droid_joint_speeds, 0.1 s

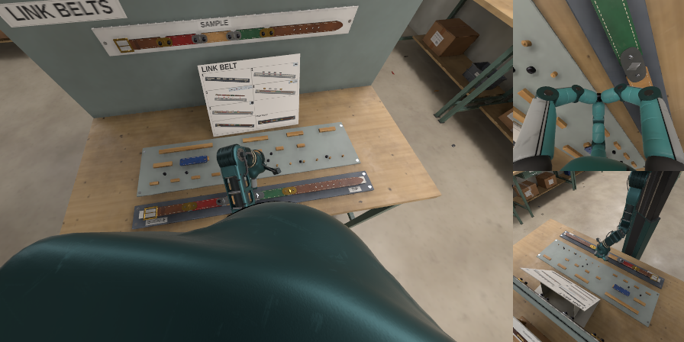R joints -35 7 115 -37 -101 -128, 399 145 46, 0 0 -100, -85 52 0, 8, tips 0 -12 136, 12 7 136, -10 6 136. Torso joints 725. Base. Head 19 62. Camera 90 21 743, 44 15 -89, 33 -95 0

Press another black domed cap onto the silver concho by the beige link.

[-0.15, -0.41, 0.47, -0.07, -0.12, 0.07, 1.00, 0.000, 0.000, 0.000, 0.000, 0.000, 0.000, 0.000, 0.000, 0.000, 0.000, 0.000, 0.000, 0.00, 0.00, 0.00]
